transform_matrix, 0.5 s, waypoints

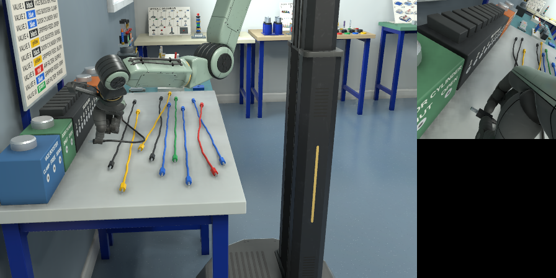R 549 215 899, 20 8 -98, 6 -100 -6, 0, tips 23 42 129, 24 68 131, 8 54 76, -13 52 67. Base. Camera 275 1443 1357, -3 -94 -35, -100 4 -1
matrix: 0.978 0.064 0.199 0.549 0.050 -0.996 0.075 0.215 0.203 -0.063 -0.977 0.899; gripper: 0.000; thumb: 0.023 0.042 0.129; index: 0.024 0.068 0.131; middle: 0.008 0.054 0.076; ring: -0.013 0.052 0.067
base: 0.000 0.000 0.000

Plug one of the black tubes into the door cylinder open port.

matrix: 0.977 0.068 0.203 0.585 0.054 -0.996 0.076 0.212 0.207 -0.063 -0.976 0.897; thumb: 0.025 0.051 0.124; index: 0.026 0.059 0.126
